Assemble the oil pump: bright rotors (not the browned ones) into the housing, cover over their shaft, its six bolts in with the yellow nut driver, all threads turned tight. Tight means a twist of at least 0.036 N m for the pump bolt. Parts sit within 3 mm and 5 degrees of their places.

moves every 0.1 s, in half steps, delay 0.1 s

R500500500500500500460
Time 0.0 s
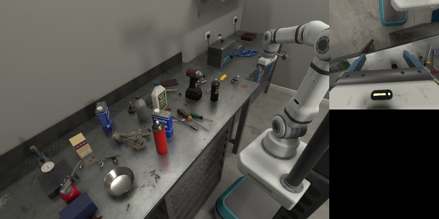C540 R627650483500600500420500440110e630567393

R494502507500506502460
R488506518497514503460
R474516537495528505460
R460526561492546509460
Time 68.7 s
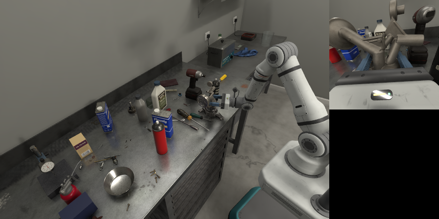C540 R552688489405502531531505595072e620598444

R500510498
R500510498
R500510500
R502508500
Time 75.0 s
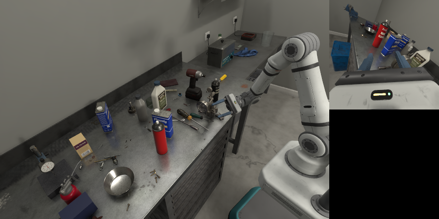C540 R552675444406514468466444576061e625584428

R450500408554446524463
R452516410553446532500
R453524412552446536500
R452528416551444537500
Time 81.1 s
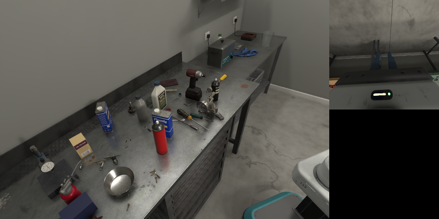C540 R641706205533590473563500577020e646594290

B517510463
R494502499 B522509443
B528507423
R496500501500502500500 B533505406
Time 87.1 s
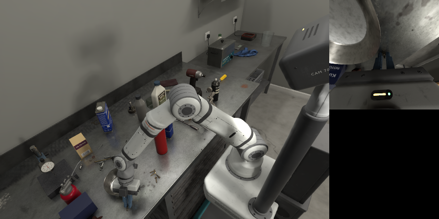C540 R437716337493590458598500482010e506596369

R502482502500502498500
R510464510503504497500
R524448520503506495500
R542430533504510491500
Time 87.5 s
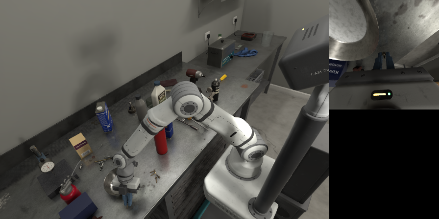C540 R438711339493591459598498480010e508594370

R559420547505512485500
R571414558506516481500
R580412564507518479500
R584410567507520479500
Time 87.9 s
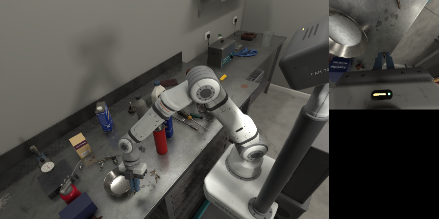C540 R450695348499593462595489471010e522583374

R584410567507518479500
R584410567508518479500
R586412567509518477500
R585414569509520477500
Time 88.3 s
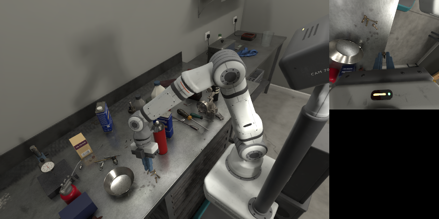C540 R467677361507594466588479458010e541574378

R583420573507520477500
R578434584509522475500
R574452593512522474500
R569476609514526470500
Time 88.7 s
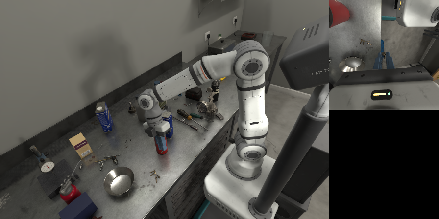C540 R485661379518594470575467442010e559569381

R565492618515528468500
R561502625517528469500
R561506627517528469500
R563506628517528469500
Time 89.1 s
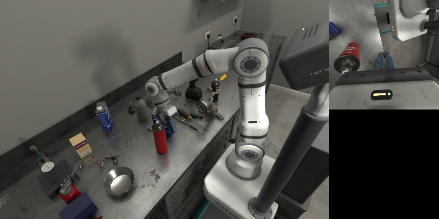C540 R497660400530592474557461428010e560569384

R563506628517528467500
R561506627519528467500
R561506627519528469500
R561506627517528469500
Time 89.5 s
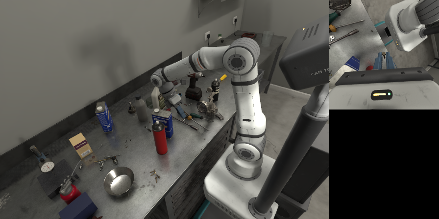C540 R509661425545586477532460414010e555570391

R561506627517530469500
R561506627517530469500
R561506627517528469500
R561504625517528469500
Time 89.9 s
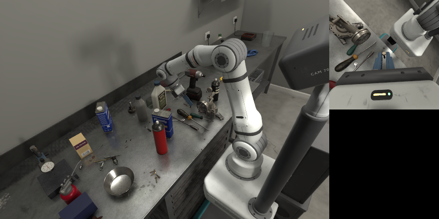C540 R522662450557578475506466406010e549574403

R559506625517528467500
R560508623517528469500
R559516619517526469500
R551534605516524471500
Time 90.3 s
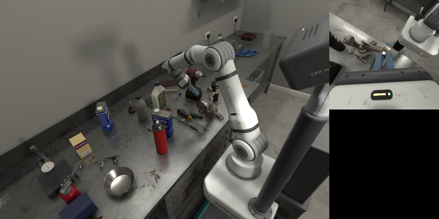C540 R534663474567568470481478405010e544582420

R541558586514522472500
R529586565513520476500
R523608548510516480500
R518612530510512484500
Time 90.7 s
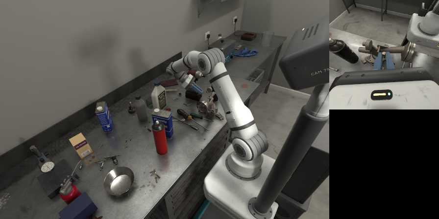C540 R542676490574558465463492407010e541595438

R516602520507510487500
R516576510506508491500
R518554504
R512530501502502498500
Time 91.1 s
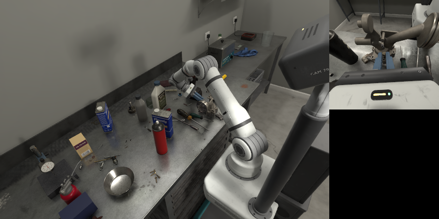C540 R546695494576553463456499410010e537608449

R509514498
hold
hold
hold
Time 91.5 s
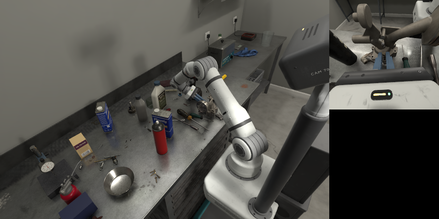C540 R547698494576553462456500410010e537610450

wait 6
R500502500
R498508500504500501500
R498510500
hold
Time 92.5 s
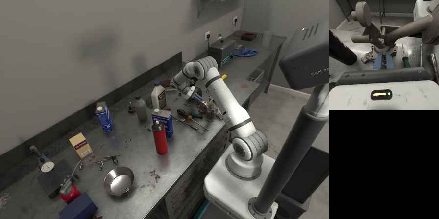C540 R547699494576554463456501410010e537610450

R500502500
R500504500
R500508500
R500510500
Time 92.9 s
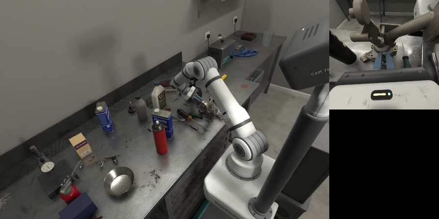C540 R547700494576554463456501410010e537610450

R500500500
hold
hold
hold
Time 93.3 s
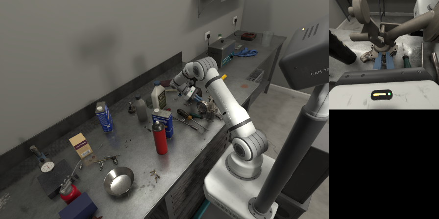C540 R547700494576554463456501410010e537610450

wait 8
R502500498
R502500500
hold
R502502502
R500500502
hold
R498502500
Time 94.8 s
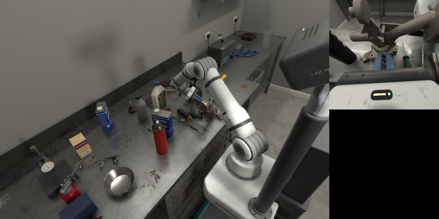C540 R547700494576554463456501410010e537610451

hold
R498500498
R499500496
R501500496
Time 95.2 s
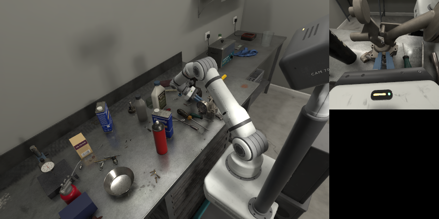C540 R547700494576554463456501410010e537610450

R502500498
hold
R502500502
hold
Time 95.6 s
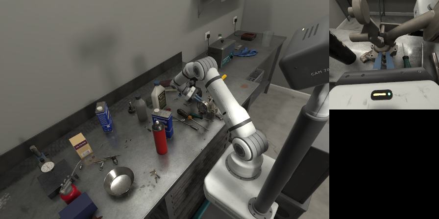C540 R547700494576554463456501410010e537610450

R500500502
hold
hold
R500496500
R498492500
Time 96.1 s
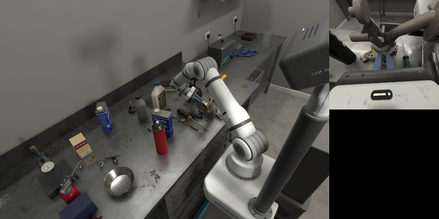C540 R547700494576554463456501410010e537610450

R498492502
hold
hold
hold
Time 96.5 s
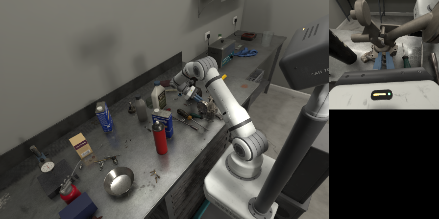C540 R547699494576554463456501410010e537610450

R500498498
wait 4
R500500500502500502500
R500500498503500505500
R502498498503500505500
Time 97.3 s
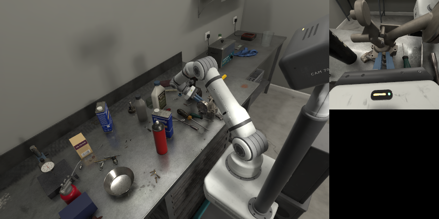C540 R547699494575555464456501410010e537610450

hold
R500502500
R500506500
R500508500
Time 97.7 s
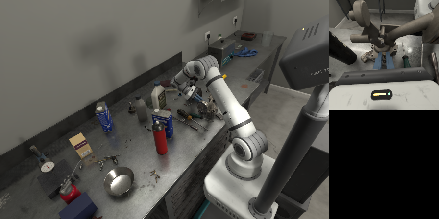C540 R547699494574556464456501410010e538608449

R500510500
R500510500
R500500500
hold
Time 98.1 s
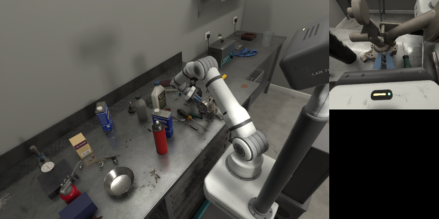C540 R547700494575556464456501410010e537609450

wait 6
R500500500
hold
R498500500
R498500498
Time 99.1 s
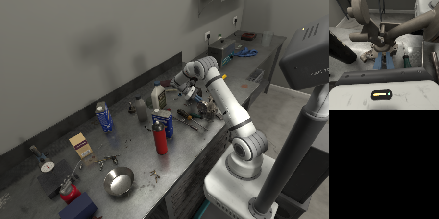C540 R547700494575556464456501410010e538609450

hold
R502502498
hold
R504500499
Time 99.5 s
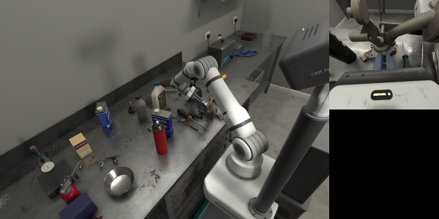C540 R547700494575556464456501410010e537609450

R504500501
R502500502
hold
R498500502
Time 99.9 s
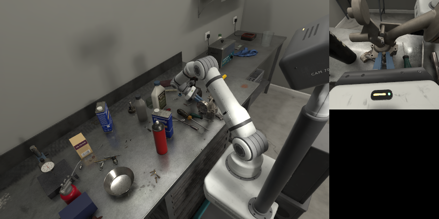C540 R547700494574556464456501410010e538609450

R498500502
hold
R498502500
R498502498
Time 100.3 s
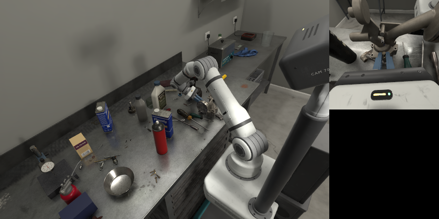C540 R547700494575556464456501410010e538609450

R499500496
hold
R503502497
hold
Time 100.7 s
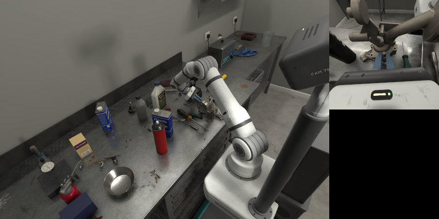C540 R546700494575556464456501410010e537609449

R504500501
hold
R502500502
hold
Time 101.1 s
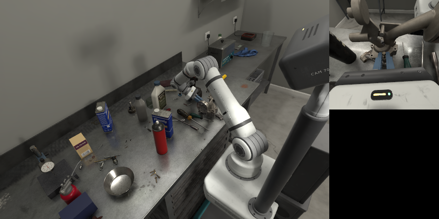C540 R547700494574556464456501410010e538609450

hold
hold
R500502500
R500504500
R500508500
R500500500
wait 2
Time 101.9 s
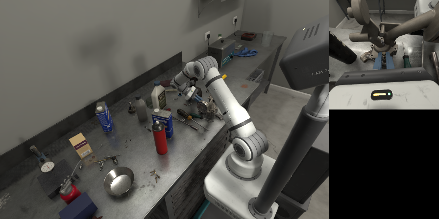C540 R547700494575556464456501410010e537609450

hold
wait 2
R498494500
R498488500
hold
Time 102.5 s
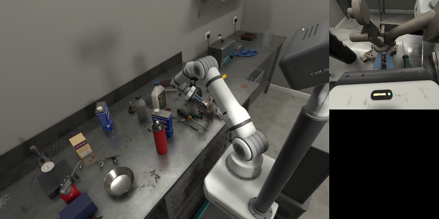C540 R547699494575556464456501410010e538609450

hold
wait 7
R500500500502500502500
R500502500503500505500
R500502500503500505500
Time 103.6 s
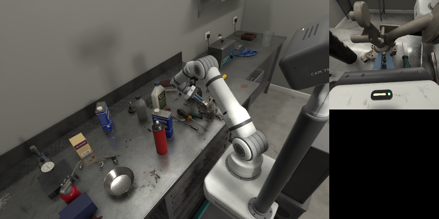C540 R547698494574557465456501410010e538608449

hold
R500502500
R500506500
R500510500
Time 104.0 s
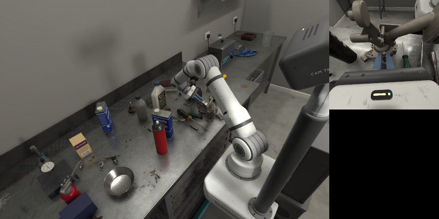C540 R547699494573559465456502410010e538607449

R500510500
R500510500
R500500500
hold
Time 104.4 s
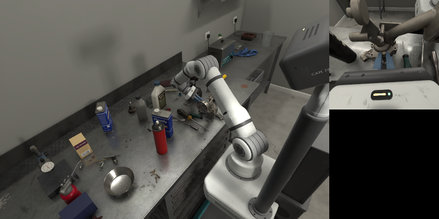C540 R547700494574558465456502410010e538608449

hold
hold
hold
hold
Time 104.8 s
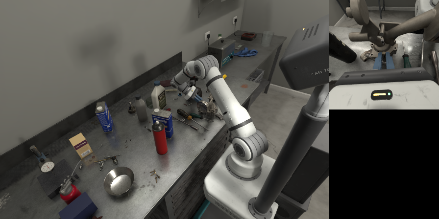C540 R547700494573559465456502410010e538608449

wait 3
R500500498
hold
R502502500
hold
R502500502
R500500502502500500500
hold
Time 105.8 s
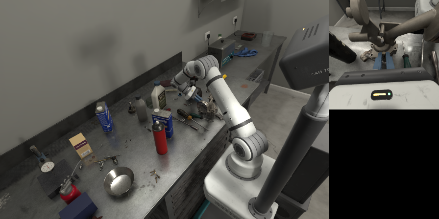C540 R547700494573559465456502410010e538608449

R498500502
hold
R496502499
hold
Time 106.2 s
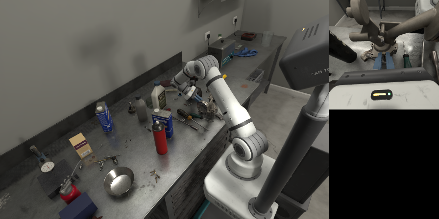C540 R546700494573559466456502410010e538608449

R499500496
hold
R501500496
R503500497
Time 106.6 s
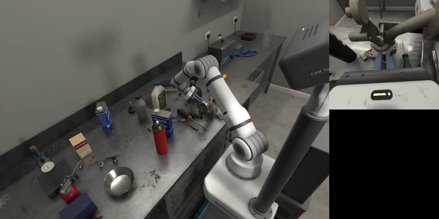C540 R546700494573559466456502410010e538608449

R504500499
hold
R503500503
R503500503
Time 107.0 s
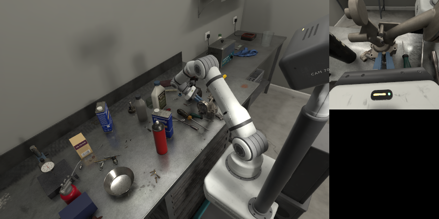C540 R547700493573559466456502410010e538607449

R501500504
hold
R498502502
R498502502
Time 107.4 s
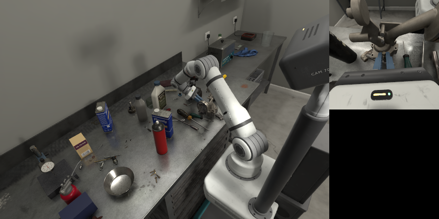C540 R547700494573559466456502410010e538608449

R496500499
hold
R498502498
hold
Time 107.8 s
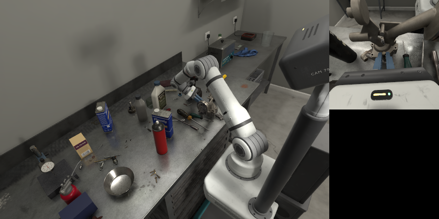C540 R546700494573559466456502410010e538608449

hold
R500496500
R498492500
hold
R500496498
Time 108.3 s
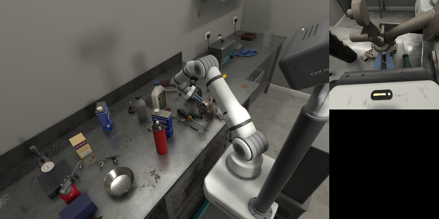C540 R546699494573559466456502410010e538607449

hold
hold
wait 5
R500500500498500498500
R502500500497500495500
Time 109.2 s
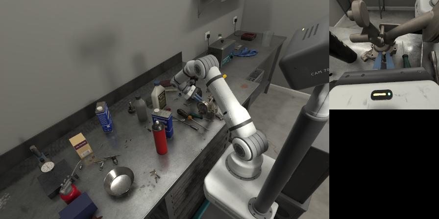C540 R546699494573559466456502410010e538607448

R502500498495500493500
R502500498496500491500
R502500498498500491500
hold
